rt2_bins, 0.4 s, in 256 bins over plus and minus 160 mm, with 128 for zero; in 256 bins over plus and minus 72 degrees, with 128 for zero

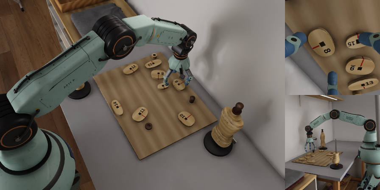R 659 -64 78, 1 0 -100, -33 94 -1, 88, tips 0 -52 147, 45 26 147, -45 26 147. Base. Camera 3 -503 961, 43 43 -80, 73 -68 2

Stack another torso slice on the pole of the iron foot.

0 128 128 96 128 128 129 97 128 128 128 128 128 128 128 128 128 128 128 128
